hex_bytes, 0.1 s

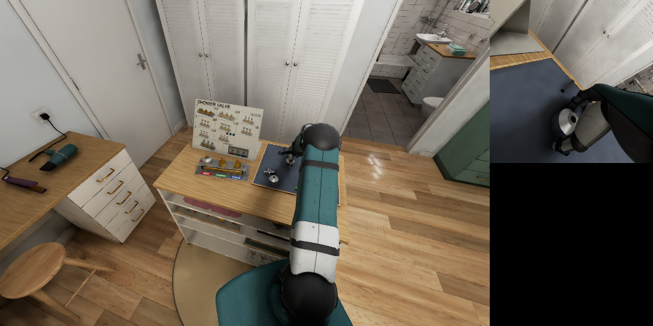R 258 744 759, 0 100 1, 20 -1 98, 65, tips 16 7 124, 24 86 125, 6 86 125. Base. Head -16 46. Camera 775, 0 71 71, 100 0 0

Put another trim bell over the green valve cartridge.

8008008008008008006DD800800800800800800800800800800800800800800
